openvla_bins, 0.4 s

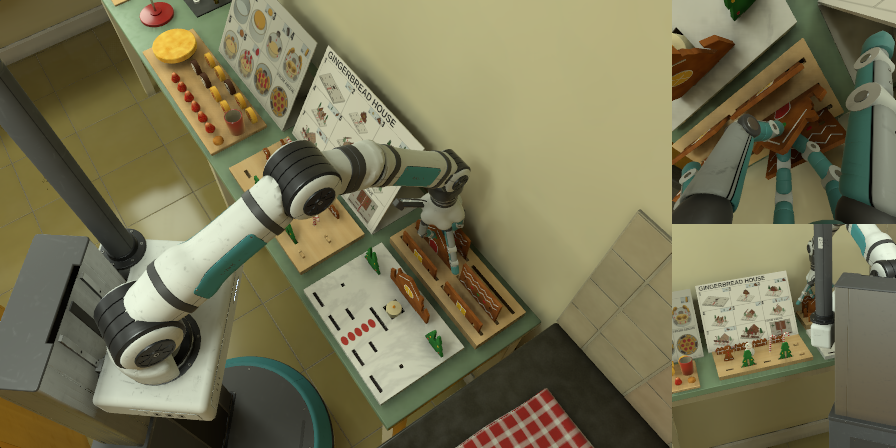R 247 17 1423, 6 50 86, 84 -49 23, 13, tips 0 -14 145, 110 -36 132, 9 12 146, -9 11 146, -112 -36 130. Base. Camera 1370, -6 -50 -86

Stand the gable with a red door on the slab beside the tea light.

128 129 129 128 128 128 7 128 128 131 130 127 126 126 127 131 129 127 131 126 127 126 128 128 128
